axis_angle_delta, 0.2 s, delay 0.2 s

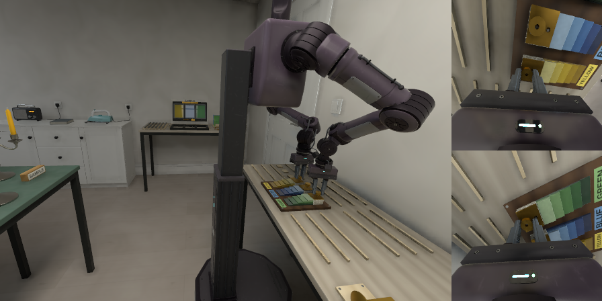R 287 -76 60, 0 0 -100, -94 33 0, 25. L 286 93 62, 0 0 -100, -99 -10 0, 23. Base. Camera -266 -824 478, 16 95 -28, 99 -15 4

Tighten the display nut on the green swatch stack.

right position: 0.0 0.0 0.0; rotation: 0.00 0.00 -1.00 54.9; gripper: 1.3
left position: 0.0 0.0 -0.1; rotation: 0.00 0.00 -1.00 55.2; gripper: 1.3
base: 0.0 0.0 0.0
